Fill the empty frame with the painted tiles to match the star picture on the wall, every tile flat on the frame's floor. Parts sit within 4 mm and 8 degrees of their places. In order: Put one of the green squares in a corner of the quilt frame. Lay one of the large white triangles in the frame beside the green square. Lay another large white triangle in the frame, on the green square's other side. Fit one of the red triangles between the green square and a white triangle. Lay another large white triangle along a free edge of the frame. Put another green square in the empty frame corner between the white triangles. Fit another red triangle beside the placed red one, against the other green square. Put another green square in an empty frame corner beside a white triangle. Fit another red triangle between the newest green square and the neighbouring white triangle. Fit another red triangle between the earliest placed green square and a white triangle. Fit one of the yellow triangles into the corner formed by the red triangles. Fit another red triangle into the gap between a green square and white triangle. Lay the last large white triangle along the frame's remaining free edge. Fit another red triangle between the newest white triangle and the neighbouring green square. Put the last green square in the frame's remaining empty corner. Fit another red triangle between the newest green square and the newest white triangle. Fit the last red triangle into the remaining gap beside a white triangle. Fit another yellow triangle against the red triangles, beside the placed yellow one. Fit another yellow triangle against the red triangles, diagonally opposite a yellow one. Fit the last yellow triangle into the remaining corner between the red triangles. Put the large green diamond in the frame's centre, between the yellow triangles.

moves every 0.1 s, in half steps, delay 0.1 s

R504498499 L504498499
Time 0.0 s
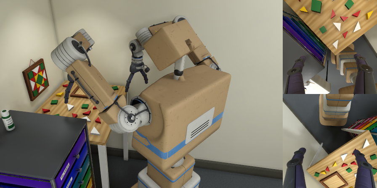C531 R497654523500600500425500434126t500426646i500574647e551575537 L427647484500600500575500566126t500575646i500426647e440572429

hold
hold
R502498499 L502496499
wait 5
Rt500501500i500499500
R504494499t500512500i500488500
R504492499
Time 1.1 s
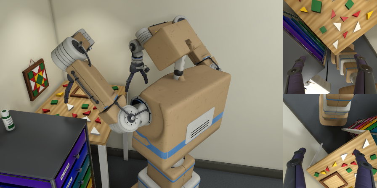C531 R497654523500600500425500434126t500427646i500573647e551575536 L427647484500600500575500566126t500575646i500426647e440572429

Rt500510499i500490499
Rt500507499i500490499
Rt500506500i500489500
Rt500506500i500488500
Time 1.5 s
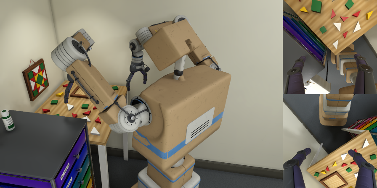C531 R497653523500600500425500434099t500441646i500557646e551574536 L427647484500600500575500566126t500575646i500426647e440572429

Rt500506500i500488498
Rt500507500i500488494
R504496499t500508500i500487488
R506496498t500508499i500487486
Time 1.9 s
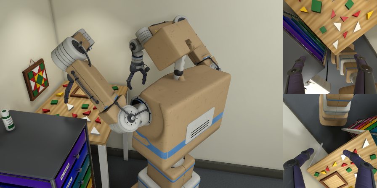C531 R497653523500600500425500434075t500449646i500541643e551574536 L427647484500600500575500566126t500575646i500426647e440572429

Rt500508496i500490490
Rt500508492i500497495
Rt500509490i500498499
Rt500512488
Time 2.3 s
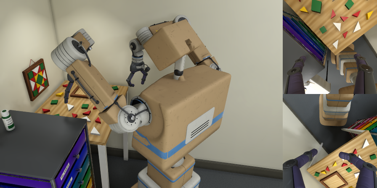C531 R497653523500600500425500434053t500460640i500530631e551574536 L427647484500600500575500566126t500575646i500426647e440572429

Rt500510497i500495499
Rt500507502i500485494
R503494501t500496503i500501500 L504496499
R503488501t500498495i500505501e496498505 L504488499e499494506
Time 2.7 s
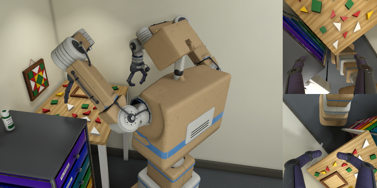C531 R497653523500600500425500434033t500472636i500521628e551574536 L427647484500600500575500566126t500575646i500426647e440572429

R504478499t500499494i500508503e492494510 L503476498e497486507
R504468499t500502496e492484510 L503466498e496476505
R503458498t500503499i500492497e492476506 L504460499e497468507
R503450498t500501500i500501500e492468503 L504450499e501460509
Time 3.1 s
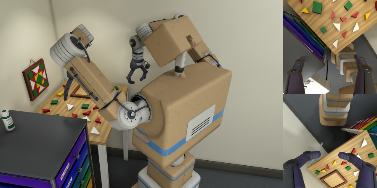C531 R497648523500600500425500434042t500470630i500528631e551572538 L427642484500600500575500566126t500575646i500426647e440568429

R504442499i500502501e493464500 L503442501e506456508
R503444501e494464499 L503442501e506456508
R504454499e493466500 L503452498e502460506
R503458498e494466502 L503456498e499464506
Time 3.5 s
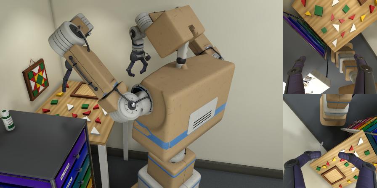C531 R497637523500600500425500434041t500471630i500528631e550564538 L427630484500600500575500566126t500575646i500426647e440559430

R502454499e496464501 L504454499e500462507
R503456501501500502500e496464501 L504456499e500462507
R504458499e497464499 L504456499e500462507
R504458499e497462499 L504458499e499464506
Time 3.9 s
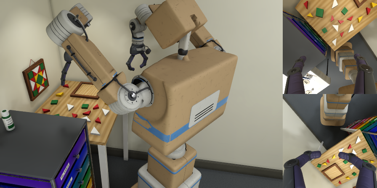C531 R497628523500600500425500434041t500471630i500528631e549556538 L427622483500600500575500566126t500575646i500426647e440550430

R504456499e496460498 L504456499e500462507
R504454499e498458497 L502454499e500460507
R503458498e496462498 L502458499e500464507
R503458498e496462498 L504458499e500464507
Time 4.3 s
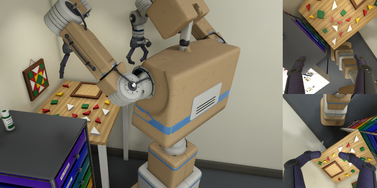C531 R497619523500600500425500434041t500471630i500528631e549548538 L427612484500600500575500566126t500575646i500426647e440542430

R504458499e496460498 L504456499e500464507
R504456499e498460497 L504456499e499464506
R504458499e496462498 L503458498e499464506
R504458499e496462498 L503458498e500464507
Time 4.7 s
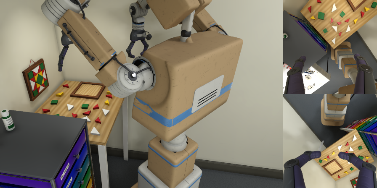C531 R497610523500600500425500434041t500471630i500528631e549539538 L427604484500600500575500566126t500575646i500426647e440534430

R503460501e496462498 L504458499e498466508
R503458501e496462498 L504458499e498466508
R504458499e496462498 L504458499e500464507
R503462498e496464501 L504462499e499464506
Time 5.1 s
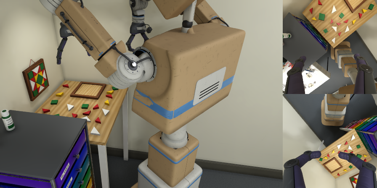C531 R497601523500600500425500434041t500471630i500529631e549531538 L427595484500600500575500566126t500575646i500426647e439526431

R503472498e495470503 L504472499e493470504
R504482499e495480503 L503482498e496482505
hold
hold
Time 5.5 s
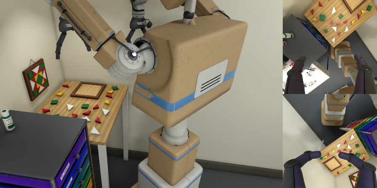C531 R497597523500600500425500434041t500471630i500529631e549524538 L427591484500600500575500566126t500575646i500426647e438519430

L504496499
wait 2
B500500501
B500499504
B499497509
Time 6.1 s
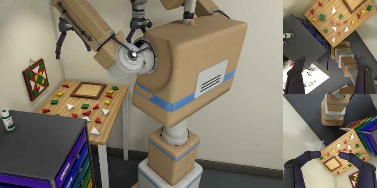C531 R497597523500600500425500434041t500471630i500529631e549524539 L427591483500600500575500566126t500575646i500426647e438519430

B499496515
B499495520
B498493526
B498491532
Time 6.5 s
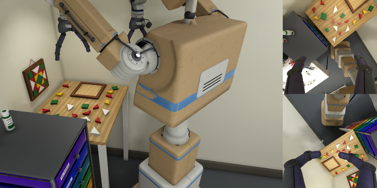C531 R496597522500600500428500431041t500471630i500529631e547524540 L427591480500600500572500569126t500575646i500426647e441519427

B498490537
B498489541
B497487548
B497486552
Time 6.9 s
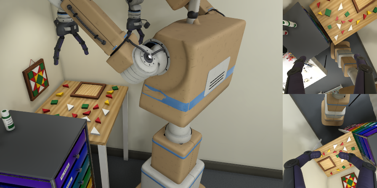C531 R492597518500600500435500424041t500471630i500529631e541524541 L428591469500600500564500576126t500575646i500426647e447519418

B497485557
B497484560
B496482565
B496482567
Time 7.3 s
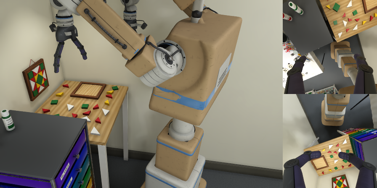C531 R487597512500600500449500414041t500471630i500529631e531524543 L432591453500600500551500586126t500575646i500426647e459519406

B496481572
B496480575
B496479579
B496478581
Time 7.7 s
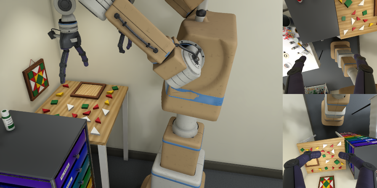C531 R482597503500600500468500405041t500471630i500529631e519524543 L441591435500600500532500595126t500575646i500426647e477519394

B496477583
B496477585
B496477587
B496476589
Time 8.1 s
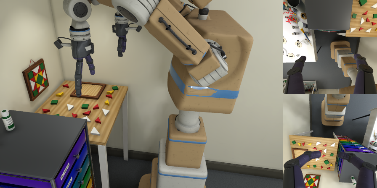C531 R479597493500600500492500400041t500471630i500529631e506524540 L455591416500600500508500600126t500575646i500426647e500519385

B496476588
B496476588
B496476589
B496476588
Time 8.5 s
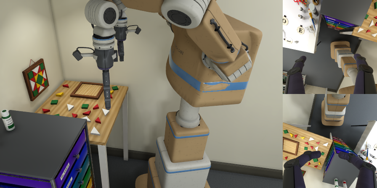C531 R479597480500600500518500402041t500471630i500529631e492524533 L476591400500600500482500598126t500575646i500426647e527519382

B495476587
B495477586
R502498503500500500500 B496477585
B496477583
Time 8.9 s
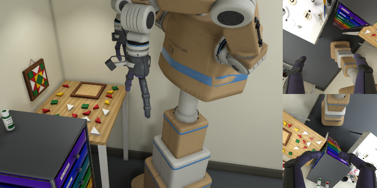C531 R482597468500600500542500409041t500471630i500529631e481524522 L499591390500600500457500590126t500575646i500426647e554519386

B496478582
B496479579
B496479577
B497480572
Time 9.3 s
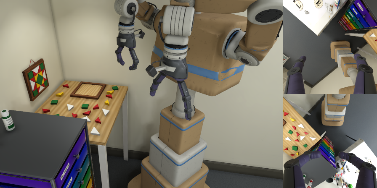C531 R487597458500600500563500422041t500471630i500529631e474524510 L523591386500600500437500578126t500575646i500426647e577520395

B497481571
B496482566
B496483562
B497484559
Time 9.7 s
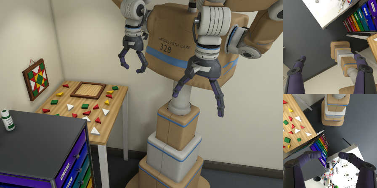C531 R493597451500600500577500437041t500471630i500529631e470524499 L543591388500600500422500563126t500575646i500426647e594520408

B497486554
B497487550
B498488543
R501498504 B498489539
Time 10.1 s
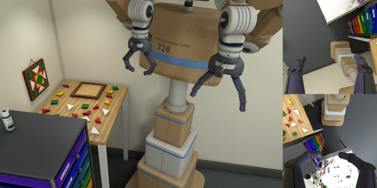C531 R499597446500600500587500450041t500471630i500529631e468524490 L559591392500600500413500550126t500575646i500426647e606519420

B498491533
B498493528
B499494523
B499495517
